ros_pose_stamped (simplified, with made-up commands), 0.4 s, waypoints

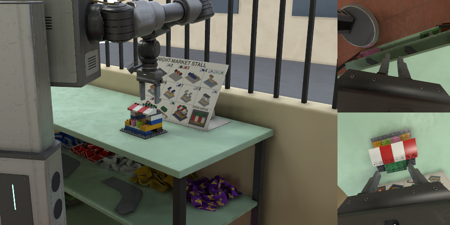R 459 -267 137, 0 0 -100, 57 82 0, 76. L 411 260 167, 0 0 -100, 91 42 0, 22. Base. Camera -1186 -638 560, 95 17 -27, 17 -98 0
right_pose: {position: {x: 0.4588, y: -0.2674, z: 0.1375}, orientation: {x: 0.297, y: 0.955, z: 0.000, w: 0.001}}
right_gripper: {position: 0.0758}
left_pose: {position: {x: 0.4105, y: 0.2602, z: 0.1665}, orientation: {x: -0.538, y: -0.843, z: 0.001, w: 0.000}}
left_gripper: {position: 0.0217}
base: {forward: 0.0000, left: 0.0000, turn_left: 0.000}

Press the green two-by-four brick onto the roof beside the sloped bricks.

right_pose: {position: {x: 0.4173, y: -0.3219, z: 0.2077}, orientation: {x: 0.297, y: 0.955, z: 0.000, w: 0.001}}
left_pose: {position: {x: 0.4101, y: 0.2596, z: 0.1669}, orientation: {x: -0.538, y: -0.843, z: 0.000, w: 0.000}}
